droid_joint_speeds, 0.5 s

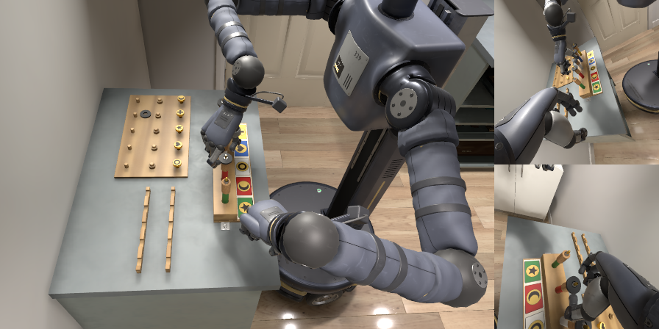R joints 88 12 -93 108 58 -68 60, 447 111 121, -4 -2 -100, 74 67 -4, 27, tips 16 18 107, 16 76 108, 6 43 74, -10 40 64, -21 40 57. L joints 25 71 -1 102 110 -99 -54, 415 390 204, 0 0 -100, -21 98 0, 31, tips 15 -24 124, 24 -70 125, 6 -70 125, -10 -40 66, -21 -39 60. Torso joints 674. Base. Camera 571 695 829, -19 -61 -77, -98 21 8

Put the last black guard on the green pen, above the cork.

[0.06, 0.34, 0.10, 0.03, 0.22, 0.06, -0.35, 0.72, 0.000, 0.000, 0.000, 0.000, 0.000, 0.000, 0.000, 0.000, 0.000, 0.000, 0.000, 0.000, -0.001, 0.000, 0.003, -0.01, 0.00, 0.00, 0.00, 0.00, 0.00, 0.00, 0.68, 0.000, 0.000, 0.000, 0.000, 0.000, 0.000, 0.000, 0.000, 0.000, 0.000, 0.000, 0.000, 0.000, 0.000, 0.000, 0.002, 0.000, 0.000, 0.000]
